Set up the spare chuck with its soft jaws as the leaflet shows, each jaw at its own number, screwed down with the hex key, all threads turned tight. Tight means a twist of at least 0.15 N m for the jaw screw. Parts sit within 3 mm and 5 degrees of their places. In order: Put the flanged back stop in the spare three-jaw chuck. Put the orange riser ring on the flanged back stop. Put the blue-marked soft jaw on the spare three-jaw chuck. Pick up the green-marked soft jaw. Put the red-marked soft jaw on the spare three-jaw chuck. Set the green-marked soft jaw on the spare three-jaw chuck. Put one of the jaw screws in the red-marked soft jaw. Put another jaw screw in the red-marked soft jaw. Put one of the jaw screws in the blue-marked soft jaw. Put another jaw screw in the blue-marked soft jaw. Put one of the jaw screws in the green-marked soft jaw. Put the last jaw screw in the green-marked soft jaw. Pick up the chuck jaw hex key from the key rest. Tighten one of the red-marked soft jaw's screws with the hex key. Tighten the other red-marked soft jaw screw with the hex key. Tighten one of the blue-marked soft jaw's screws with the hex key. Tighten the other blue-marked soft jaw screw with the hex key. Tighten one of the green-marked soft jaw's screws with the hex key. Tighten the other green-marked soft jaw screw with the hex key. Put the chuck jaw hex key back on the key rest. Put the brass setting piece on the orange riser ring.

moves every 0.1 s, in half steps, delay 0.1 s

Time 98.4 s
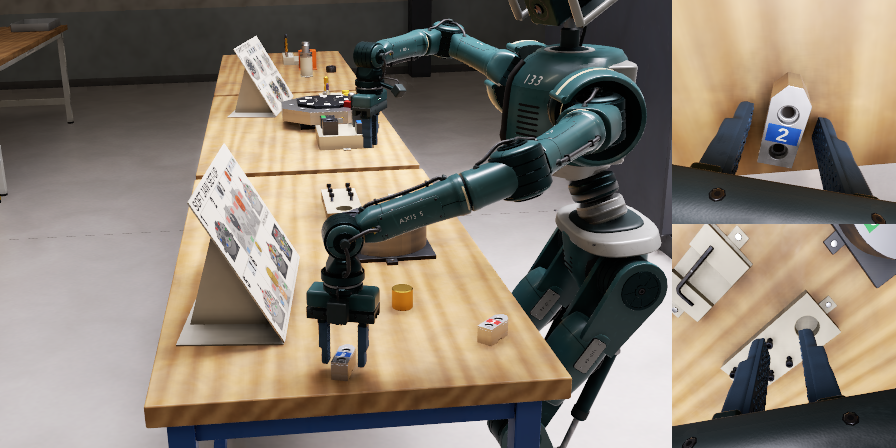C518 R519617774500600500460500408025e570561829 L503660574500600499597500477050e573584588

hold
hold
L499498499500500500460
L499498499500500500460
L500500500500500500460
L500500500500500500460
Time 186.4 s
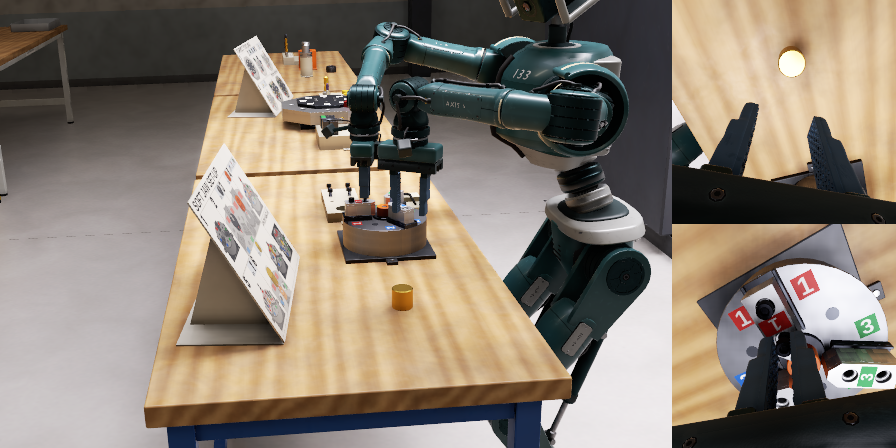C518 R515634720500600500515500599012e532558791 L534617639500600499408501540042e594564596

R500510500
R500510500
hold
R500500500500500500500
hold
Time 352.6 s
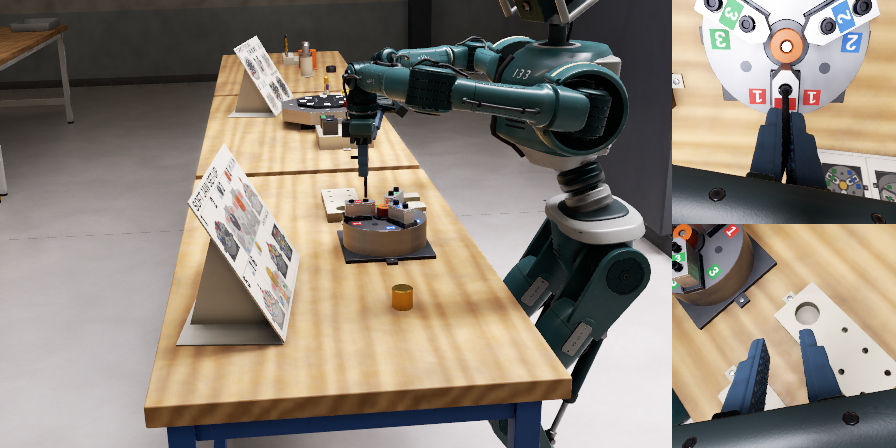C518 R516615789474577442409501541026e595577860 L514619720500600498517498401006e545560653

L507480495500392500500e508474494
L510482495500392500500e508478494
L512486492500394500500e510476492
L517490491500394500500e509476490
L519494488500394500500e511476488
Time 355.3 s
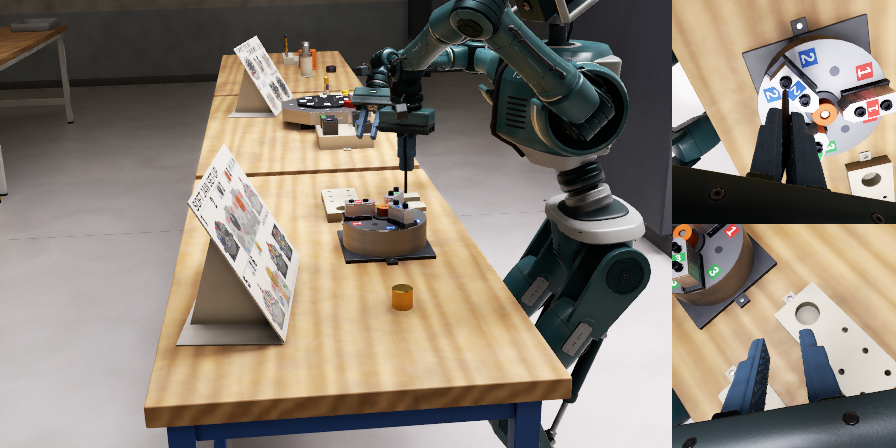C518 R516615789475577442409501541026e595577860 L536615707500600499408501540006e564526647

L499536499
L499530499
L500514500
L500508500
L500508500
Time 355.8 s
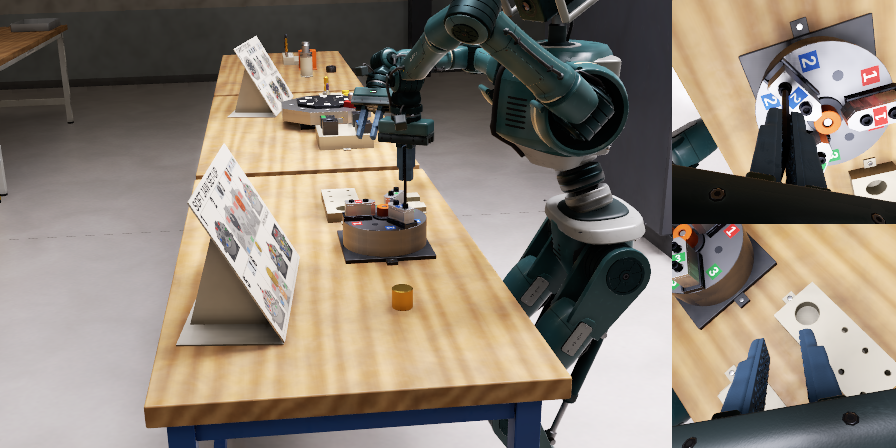C518 R516615789474577442409501541026e595577860 L536621707500600499408501540006e561529648

hold
hold
hold
L501500499501550499500
L503500497501598499500e488528478
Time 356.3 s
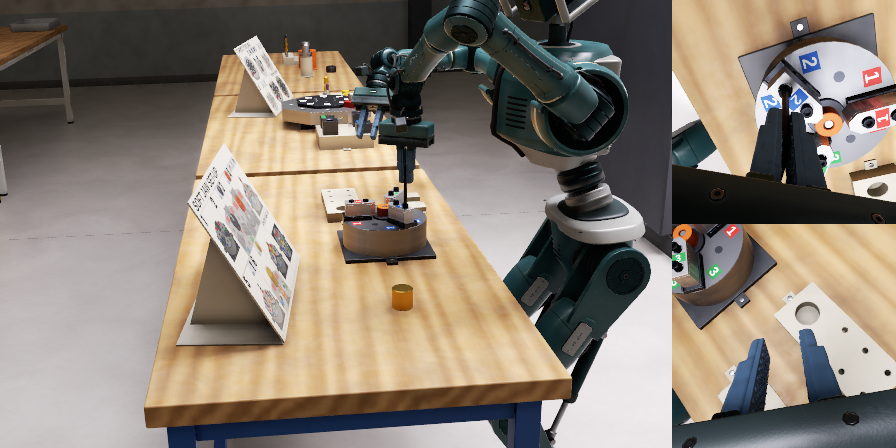C518 R516615789474577442409501541026e595577860 L536622707500600499422501562006e560530647

L503500497500616500500
L503500497500616500500
L500500497500616500500e488532478
L500500497501616499500
L498500496500616500500e491530481
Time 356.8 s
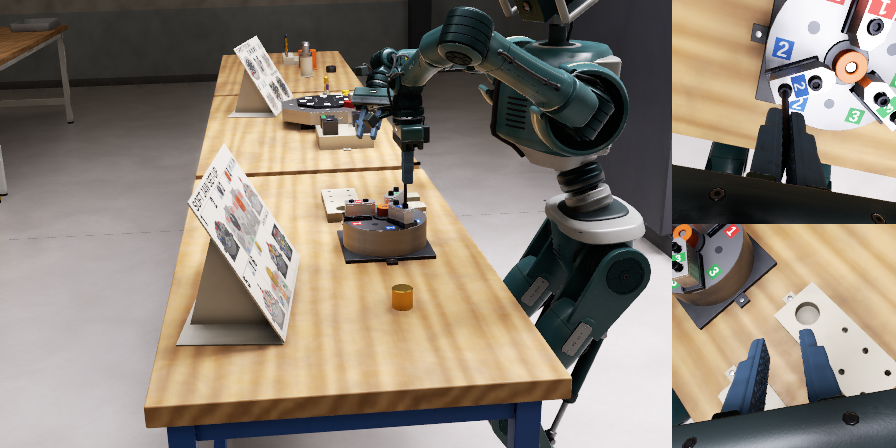C518 R516615789474577442409501541026e595577860 L537622706500600499520501598006e557539641

L497500497500616500500
L497500497500616500500e492526485
L496500499501616499500
L494500500503616500500e494524489
L496500502501616501500
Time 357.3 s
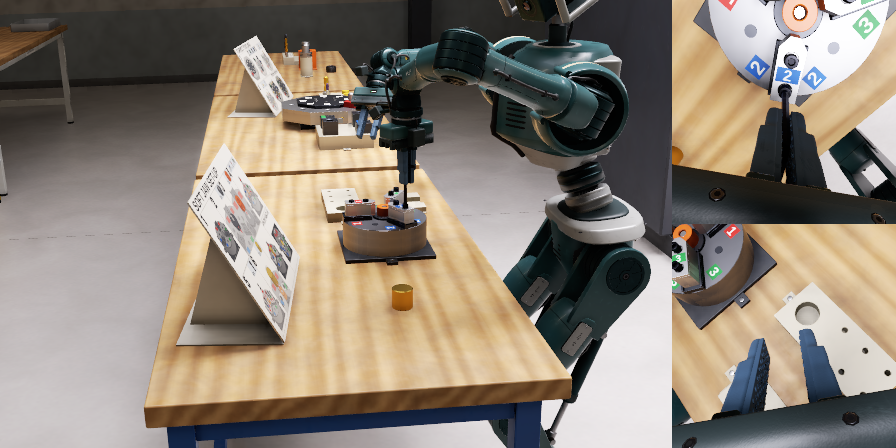C518 R516615789474577442409501541026e595577860 L536622705501600499596500527006e555547637

L496500502501616501500
L496500502501616501500e495520493
L496500504503616500500
L496500504501618501500
L497500506501618501500e494520497
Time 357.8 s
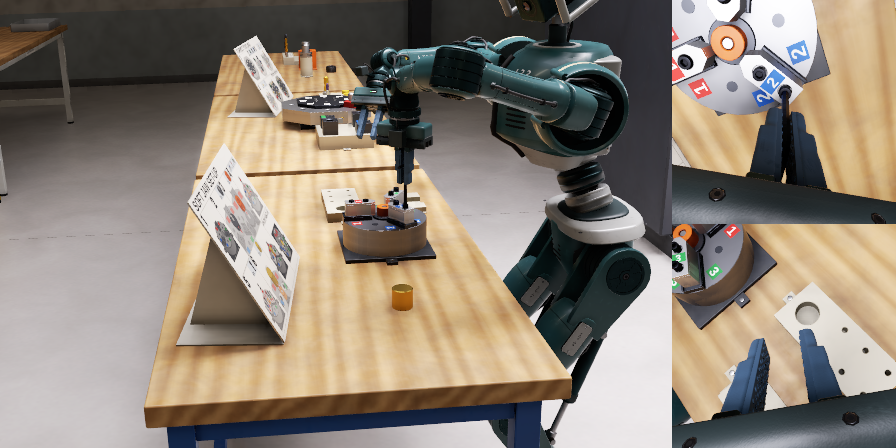C518 R516615789475577442409501541026e595577860 L535622705500600499567499426006e553553635

L497500506501616501500
L497500506501616499500e494518500
L499500507501616499500
L500500506501616501500e496516499
L502500507503616503500
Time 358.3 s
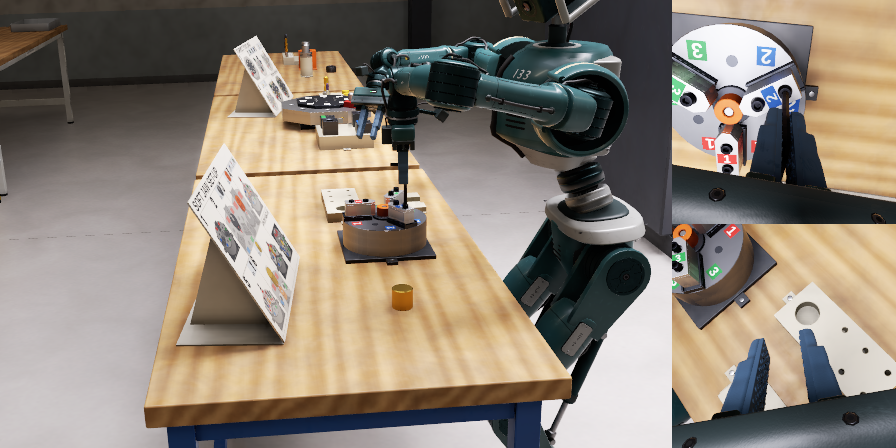C518 R516615789474577442409501541026e595577860 L534622706501600498476498403006e551558635

L502500507503616500500e497516494
L503500506501608499500
L502494504503568500500
L500488503503526500500
hold
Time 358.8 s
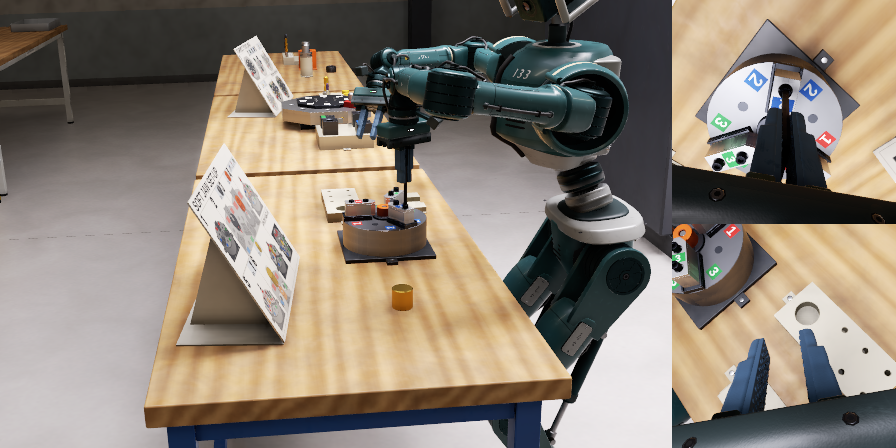C518 R516615789474577442409501541026e595577860 L535620707501600499416500446006e551561635

hold
hold
L499494499500450500500e504484501
L497488497500400500500
L497486497500384500500
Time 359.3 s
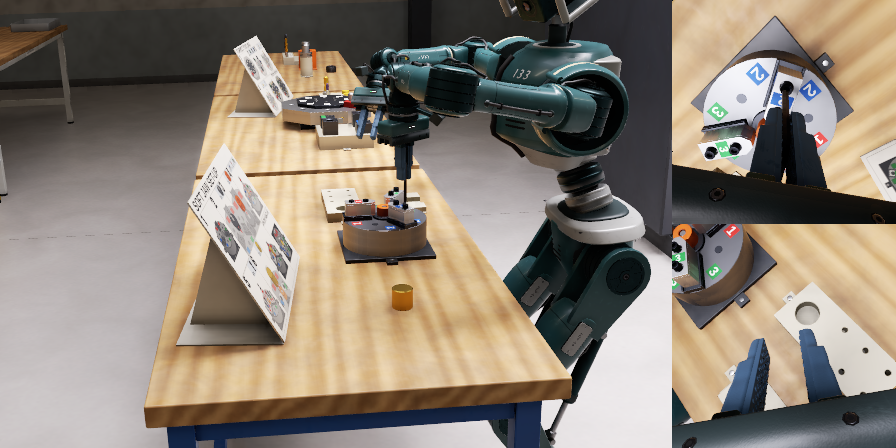C518 R516616789475577442409501541026e595577860 L534619707501600500450500413006e551558635

L498488496499384499500e507474501
L500488494499384499500e510468501
L500488494499384501500e510470501
L501488496499384501500e509474502
L501490496500382500500e510474501
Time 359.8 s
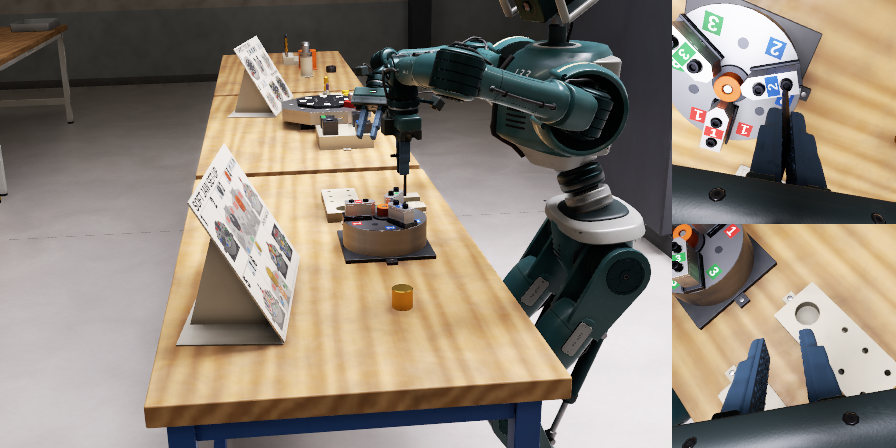C518 R516615789474577442409501541026e595577860 L534616706500600499546499411006e554551635

L503494497500382500500e510474501
L504498496500384500500
L504500498500384500500e510474504
L504500498500384500500
L504500501500384500500e510470509
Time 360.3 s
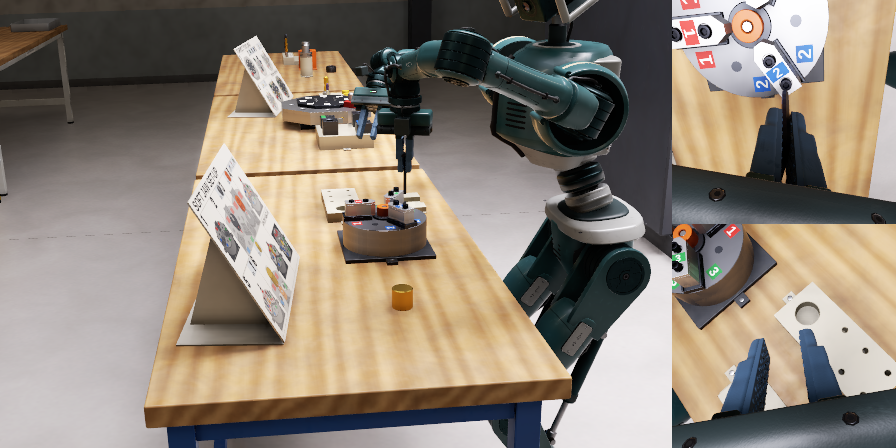C518 R516616789475577442409501541026e595577860 L535615705500600499599500512006e557544636

L504500501500382500500
L504498501500382500500e512468514
L504500501501384499500
L503500503500382500500e514466518
L502500504500382500500
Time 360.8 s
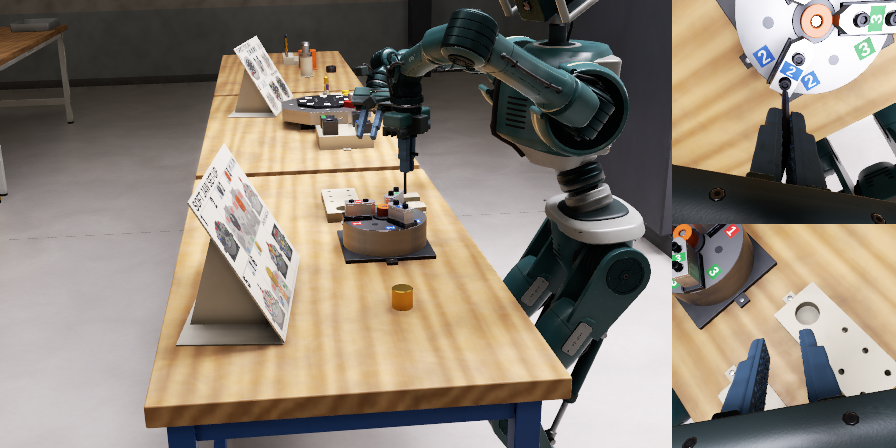C518 R516615789475577442409501541026e595577860 L536615706500600499533501594006e560536640

L502500504500384500500e515464525
L502500504500384500500
L499498504500382500500e518464530
L499500504500384500500
L497500503499384501500
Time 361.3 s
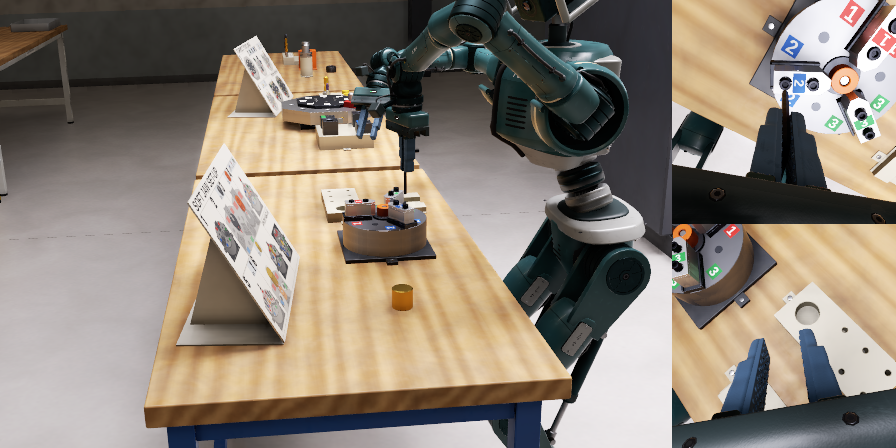C518 R516616789475577442409501541026e595577860 L536615707501600499439501579006e564526647

L497500503499392501500e511480521
L497498503500432500500
L499500501500476500500
L500500500
hold
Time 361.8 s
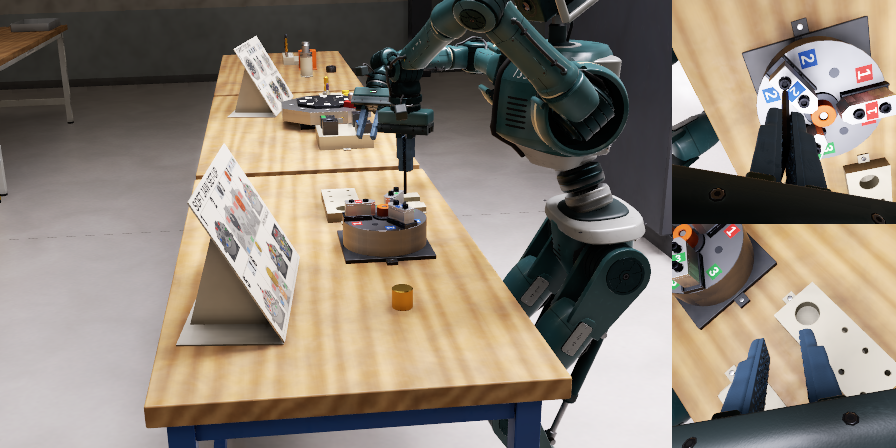C518 R516615789474577442409501541026e595577860 L536615707501600498407501538006e566523651

hold
L501520499
L501538499
L500530500503500500500
L499514499
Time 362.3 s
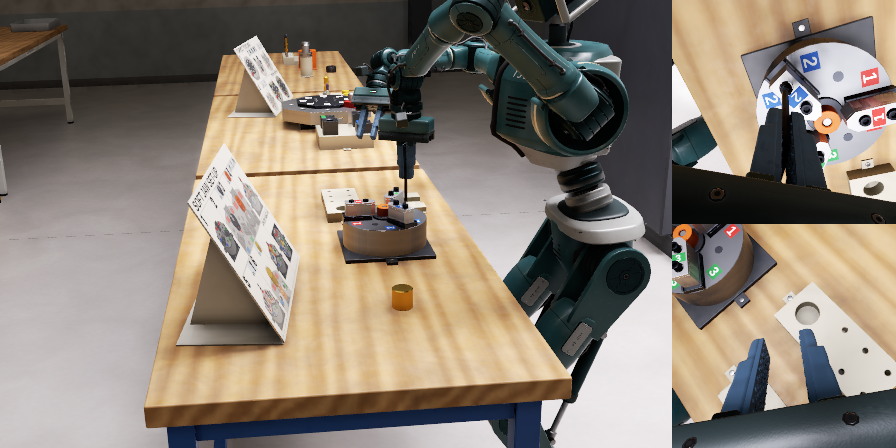C518 R516616789475577442409501541026e595577860 L536621707501600499408501538006e563525651

L500508500
L500508500
hold
hold
hold
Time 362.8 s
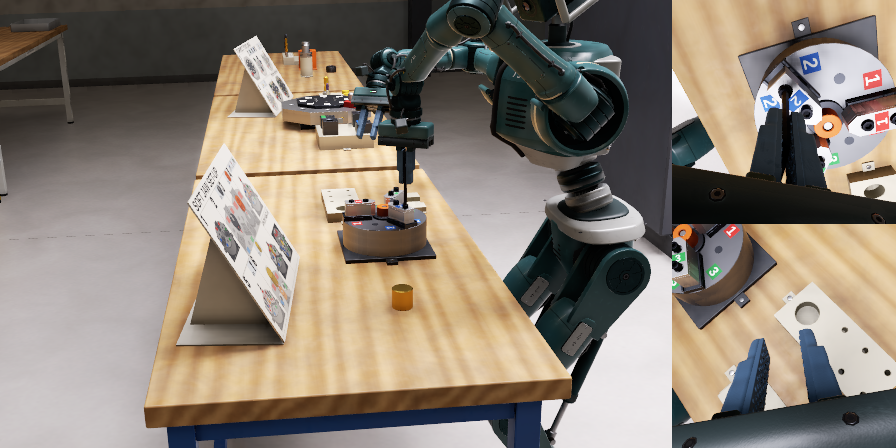C518 R516615789474577442409501541026e595577860 L536622707500600500407501538006e563526651

L503500500500548500500
L504500498500598500500
L503500497500614500500e483534468
L503500497500614497500
L501500496499616499500e486534474
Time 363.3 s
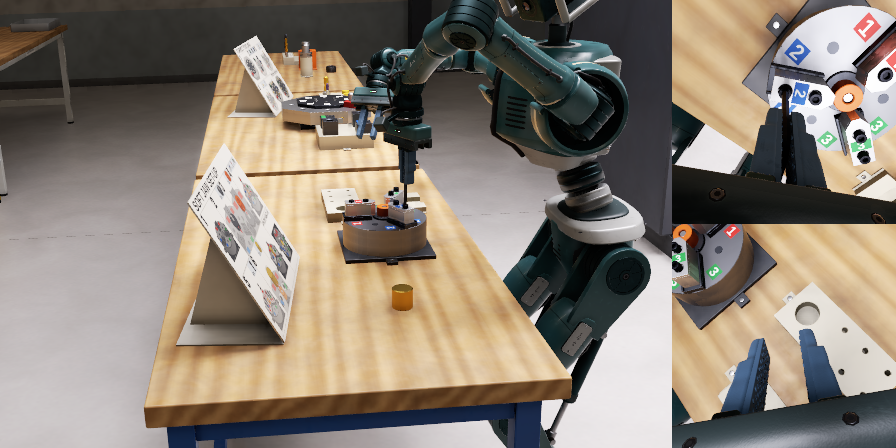C518 R516615789474577442409501541026e595577860 L536622707500600499462501593006e559533645

L501500496501616499500
L498500496501614499500e491530478
L498500496500616500500
L497500497500616500500e491528483
L497500497500616500500
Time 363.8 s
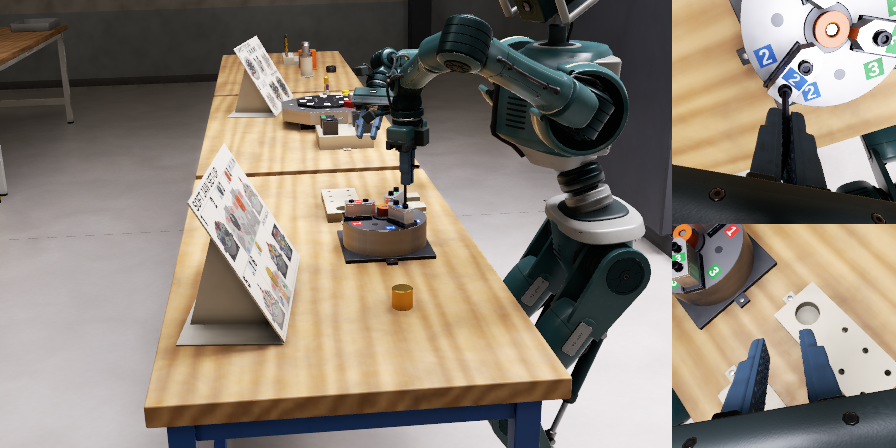C518 R516615789474577442409501541026e595577860 L536622705501600499573501568006e556542639

L496500499500616500500e492526488
L496500499500616500500
L496500502500616500500e492524490
L496500502501616501500
L496500502503616500500e495520490
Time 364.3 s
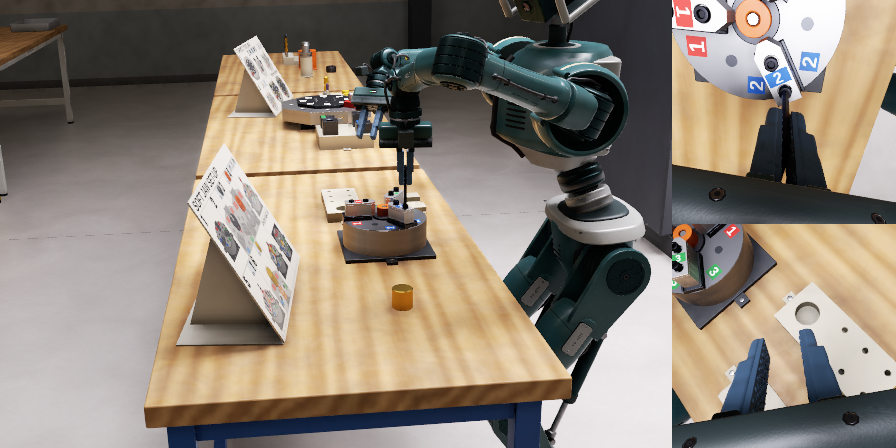C518 R516615789474577442409501541026e595577860 L535622705500600499594499466006e554549636

L497500503501616499500
L496500504500616500500
L497500506501616501500e494518497
L499500504501616501500
L500500506501616501500
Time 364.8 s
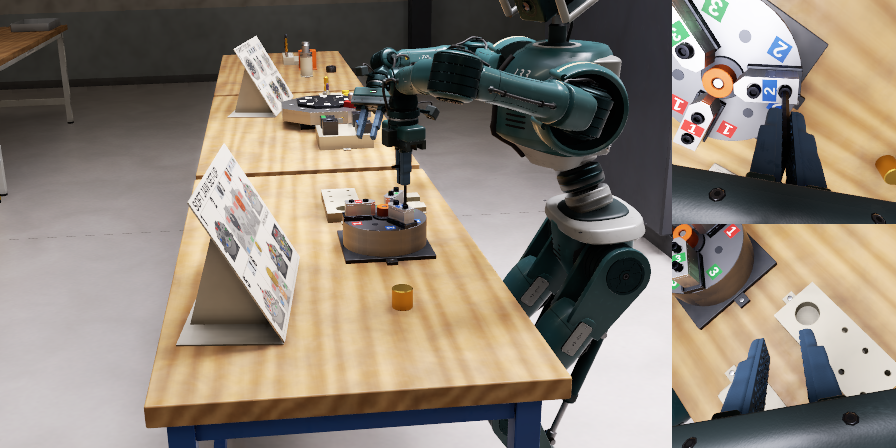C518 R516615789474577442409501541026e595577860 L534622706500600499524499403006e552554635

L500500506501616499500e496516499
L500500506501614499500
L503500506500616500500
L503498506501608501500e497514497
L503492503503566500500
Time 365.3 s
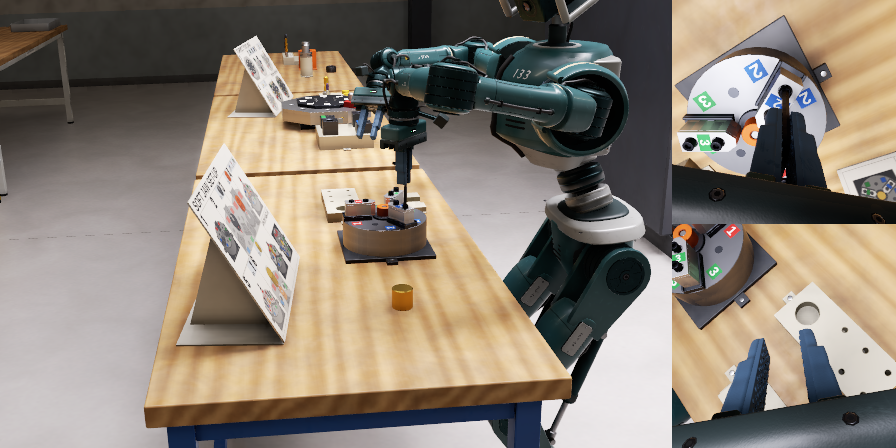C518 R516616789475577442409501541026e595577860 L535622707500600498426499433006e551559635

L501488501501524499500
L499490501
hold
hold
hold
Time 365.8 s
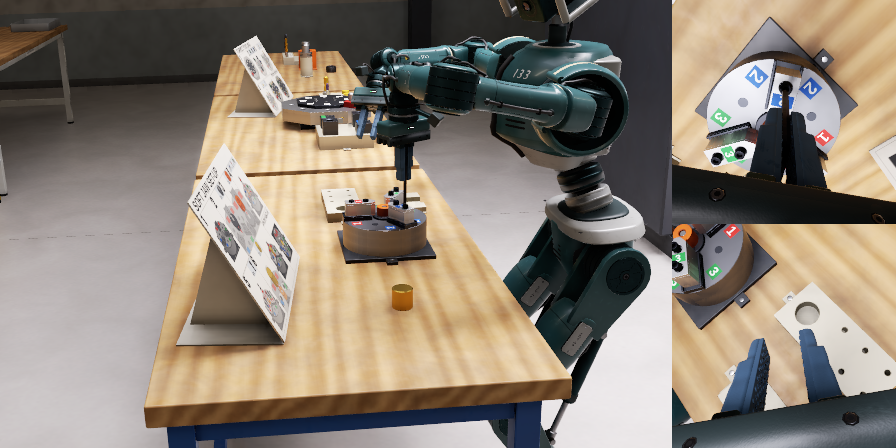C518 R516615789474577442409501541026e595577860 L535620707500600499419500441006e551559635

L500496497500450500500
L498490496500400500500e507478498
L498486496500384500500e510470498
L497486497500384500500e509472502
L498490496500384500500e509476502
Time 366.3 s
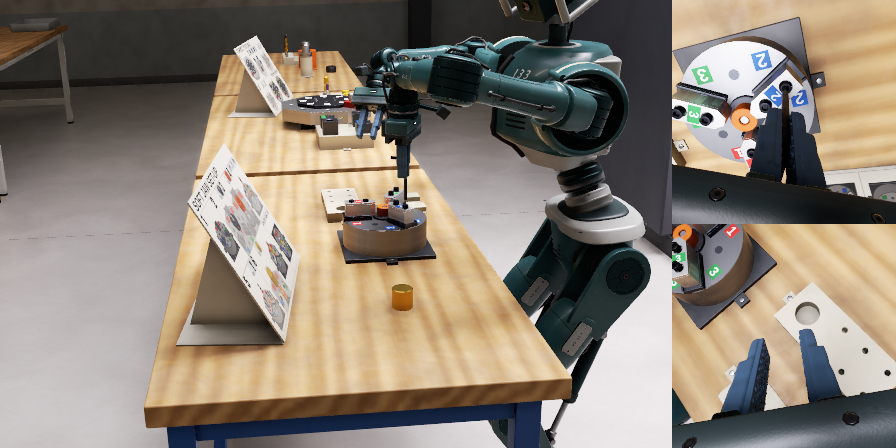C518 R516616789475577442409501541026e595577860 L534618706500600499498499400006e553554635

L500490497500382500500e509474502
L503488497500382500500e510472501
L503488494500384500500e511472502
L504494496499384499500e510474504
L503498497499382499500
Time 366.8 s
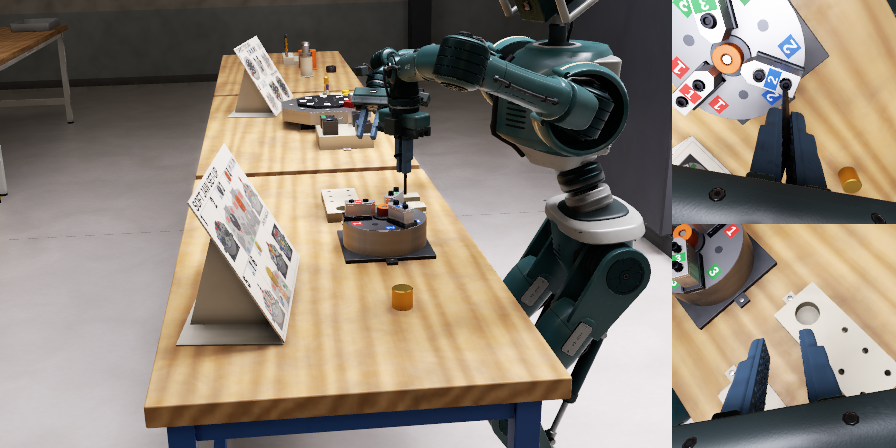C518 R516615789475577442409501541026e595577860 L535615705500600499589499454006e556546635

L503500500500384500500e510472509
L504500498500384500500
L506498500500384500500e512470511
L504500501500382500500
L503500503500382500500e512468516
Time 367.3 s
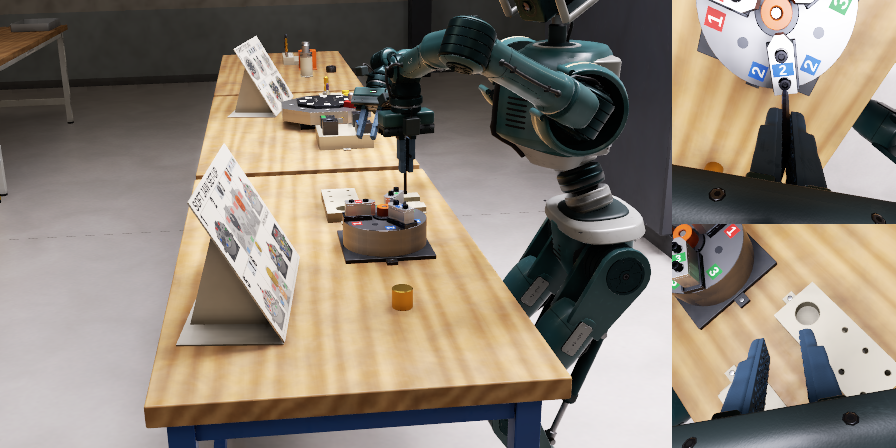C518 R516615789474577442409501541026e595577860 L536615705500600499587500549006e558539638

L503500503500384500500
L503500503500384500500e515466522
L503500503500382500500
L502498504500382500500e517464526
L499500504500384500500
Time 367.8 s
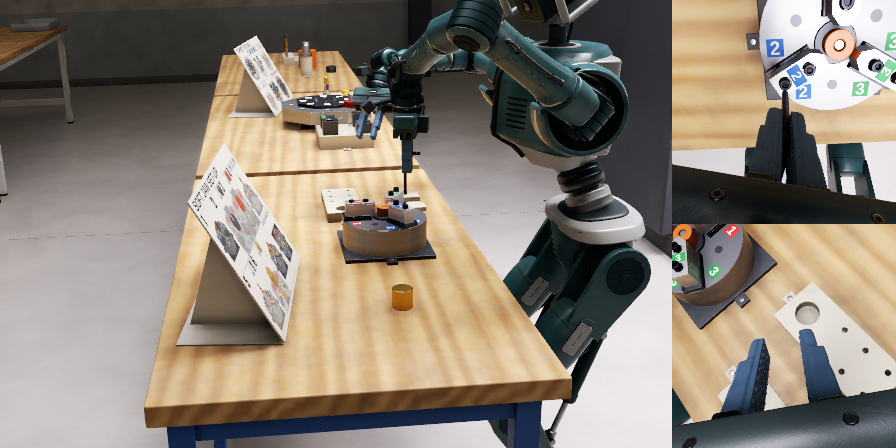C518 R516615789474577442409501541026e595577860 L536615706500600499484501599006e563529644

L499500504500384500500e518464533
L497500503500384500500
L497498503499384501500e511484518
L497500503500392500500e500500503
L499500501500432500500
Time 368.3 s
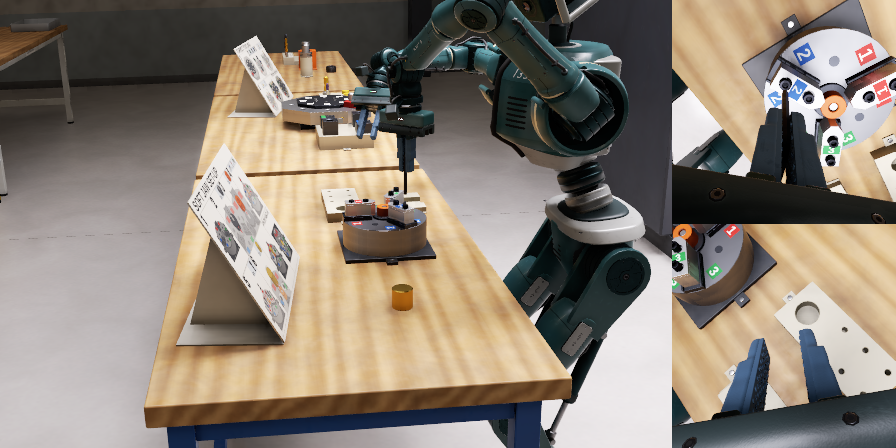C518 R516616789475577442409501541026e595577860 L536615707501600499410501543006e566524650

L500500500500476500500
hold
L500500500500500500500
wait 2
L500520500
L500536500
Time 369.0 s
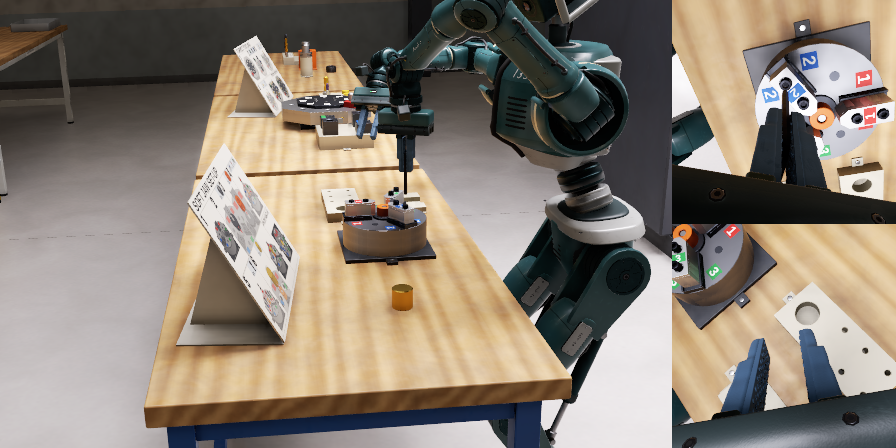C518 R516615789474577442409501541026e595577860 L536616707500600499405501532006e565524651

L500530500
L500514500
L500508500
L500508500
hold
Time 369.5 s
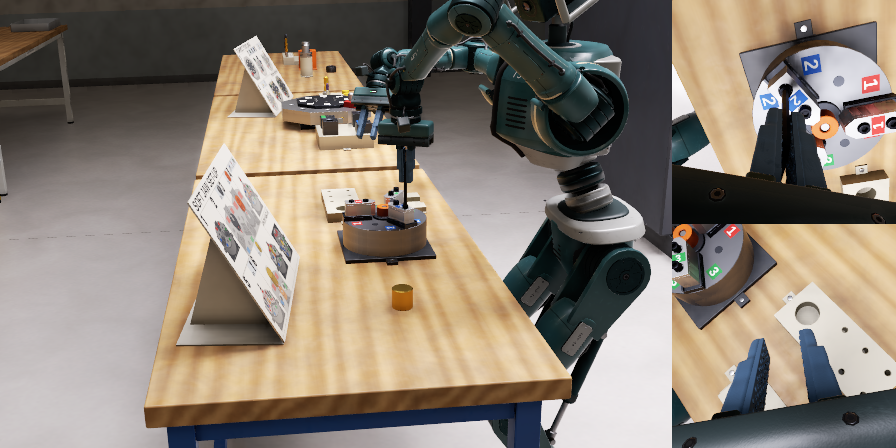C518 R516615789474577442409501541026e595577860 L536622707501600499405501533006e563526652

hold
hold
L501500499500548500500
L503500497500598500500
L503500497501616499500e483536465
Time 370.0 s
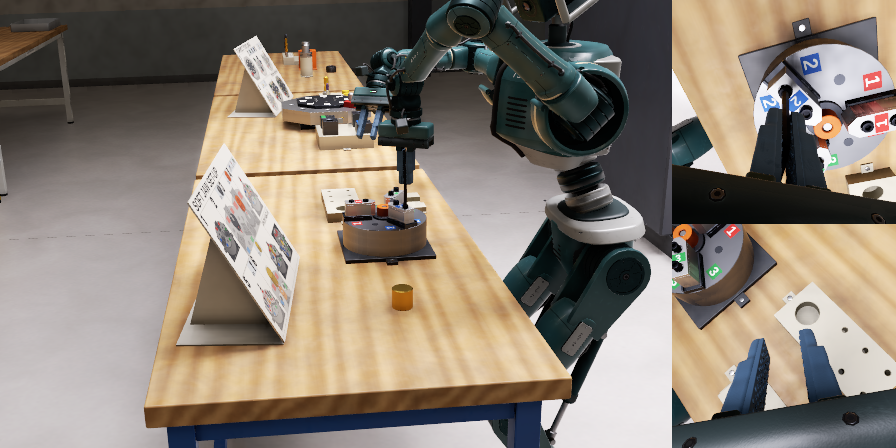C518 R516615789474577442409501541026e595577860 L536622707500600499423501564006e561529648

L503500497501616499500
L501500496500618500500
L501500496500618500500e488532475
L498500496501616499500
L498500496500616500500e489528482
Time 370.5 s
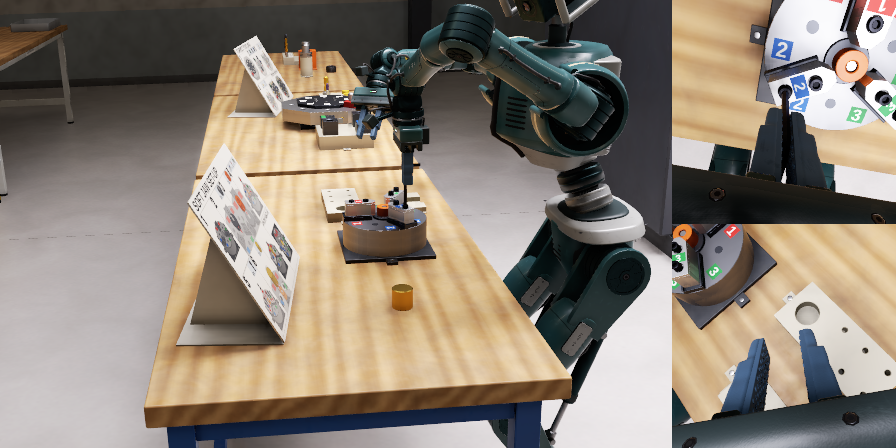C518 R516615789474577442409501541026e595577860 L536622706500600499512501599006e557539641

L497500497500616500500
L497500497500616500500e492526488
L496500499500618500500
L496500499500618500500e492526488
L494500500500616500500
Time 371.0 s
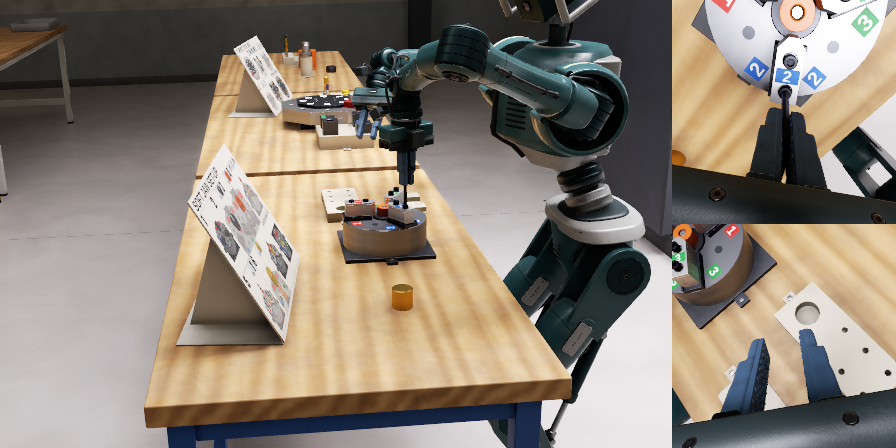C518 R516616789475577442409501541026e595577860 L536622705501600498594500534006e555546637

L496500502501616501500e494522492
L496500502503616500500
L496500504501618501500e494520495
L496500504500618500500
L497500506500616500500e494520497
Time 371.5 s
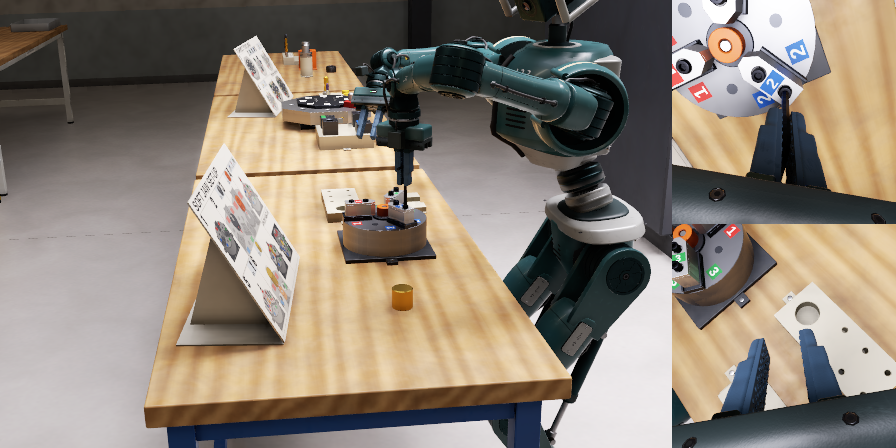C518 R516615789474577442409501541026e595577860 L535622705500600498572499431006e553553636

L497500506503616500500
L499500504503618500500e496518496
L500500506503618500500
L500500506501618501500e496516499
L502500504501618501500
